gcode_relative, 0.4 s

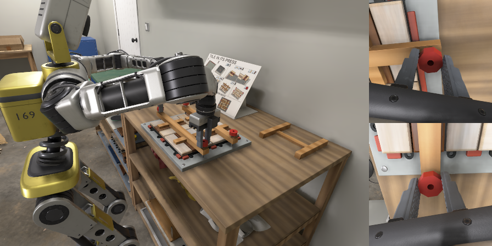R 450 -196 936, 0 0 -100, 95 31 0, 31. L 411 157 937, 0 0 -100, 21 98 0, 33. Base. Camera 93 -768 1364, 39 80 -46, 90 -43 2

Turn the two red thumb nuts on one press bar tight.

T1 G91 G1 X-0.1 Y-0.1 Z-0.1 A-0.1 B0.2 C-0.1 S41.8
T2 G91 G1 X0.0 Y0.0 Z0.0 A0.0 B0.0 C0.5 S47.8
